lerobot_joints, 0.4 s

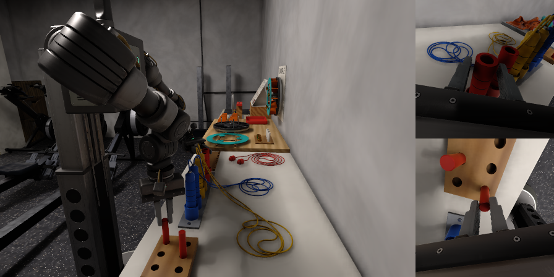R joints 83 59 -124 129 -59 -27 -142, 316 -368 96, 0 -1 -100, -91 -42 0, 17. L joints 28 49 -99 114 37 -4 -147, 397 109 126, 63 -75 -18, -77 -64 0, 42. Torso joints 836. Base. Camera 473 -924 474, -6 96 -26, 100 5 -2
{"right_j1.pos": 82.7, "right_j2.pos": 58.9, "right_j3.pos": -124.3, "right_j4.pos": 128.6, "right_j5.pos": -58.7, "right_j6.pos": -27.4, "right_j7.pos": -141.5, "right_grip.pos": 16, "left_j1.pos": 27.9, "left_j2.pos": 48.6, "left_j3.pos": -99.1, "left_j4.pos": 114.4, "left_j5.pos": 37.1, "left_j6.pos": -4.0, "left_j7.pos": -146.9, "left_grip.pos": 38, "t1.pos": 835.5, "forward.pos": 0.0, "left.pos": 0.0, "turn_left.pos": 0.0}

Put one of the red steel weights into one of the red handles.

{"right_j1.pos": 84.6, "right_j2.pos": 59.5, "right_j3.pos": -124.0, "right_j4.pos": 130.6, "right_j5.pos": -60.7, "right_j6.pos": -26.5, "right_j7.pos": -139.6, "right_grip.pos": 0, "left_j1.pos": 27.3, "left_j2.pos": 51.6, "left_j3.pos": -99.5, "left_j4.pos": 117.6, "left_j5.pos": 37.4, "left_j6.pos": -3.7, "left_j7.pos": -148.0, "left_grip.pos": 38, "t1.pos": 835.6, "forward.pos": 0.0, "left.pos": 0.0, "turn_left.pos": 0.0}
